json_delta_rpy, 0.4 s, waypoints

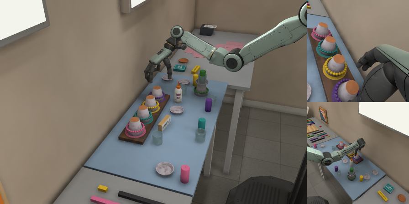R 751 44 973, -10 11 -99, 69 73 1, 97, tips 19 0 149, 30 114 150, 8 118 150, -13 48 79. Base. Camera 151 1353 1699, 38 -77 -52, -90 -44 -1

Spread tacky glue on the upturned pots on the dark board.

{"arm": {"position": {"x": -56.3, "y": -29.0, "z": 11.1}, "rotation": {"roll": 17.1, "pitch": 17.7, "yaw": -9.0}, "grip": 0.58, "thumb": {"thumb_x": 0.0, "thumb_y": 17.1, "thumb_z": -0.1}, "index": {"index_x": 0.7, "index_y": -14.6, "index_z": -0.6}, "middle": {"middle_x": 0.0, "middle_y": -18.2, "middle_z": -0.1}, "ring": {"ring_x": 0.0, "ring_y": 0.0, "ring_z": 0.1}}, "base": {"forward": -0.3, "left": 0.0, "turn_left": 0.0}}
